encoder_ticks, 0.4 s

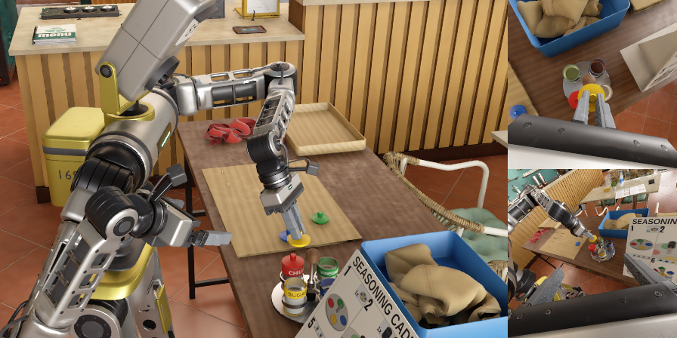R joints -20 48 75 142 -51 92 -10, 235 -266 370, 47 74 -48, 80 -59 -12, 110. L joints 96 23 -100 120 66 -76 -98, 400 8 188, 40 -14 -91, -34 -94 -1, 13. Torso joints 485. Base. Camera 416 -1182 949, -9 89 -46, 99 11 2
1820,2597,2899,3668,1468,3096,1937,110,3143,2310,907,3417,2799,1182,932,13,485,0,0,2048

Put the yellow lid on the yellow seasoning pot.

1820,2597,2899,3668,1469,3096,1937,110,3080,2223,865,3382,2718,1205,970,0,485,0,0,2048
